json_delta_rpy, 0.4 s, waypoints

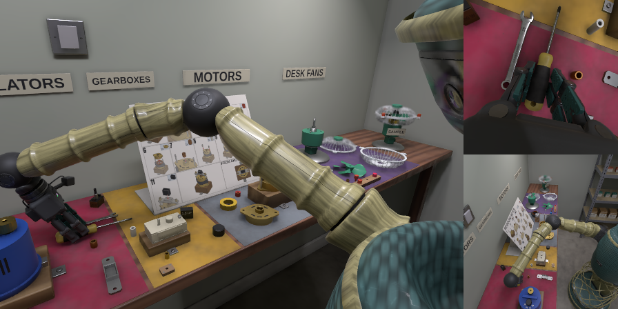R 877 -98 29, -18 -40 -90, -91 42 0, 33. Camera 175 270 518, 45 -82 -35, -87 -49 2

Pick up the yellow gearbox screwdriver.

{"arm": {"position": {"x": -8.0, "y": -4.9, "z": 42.6}, "rotation": {"roll": 1.0, "pitch": -0.4, "yaw": 5.8}, "grip": 0.24}}
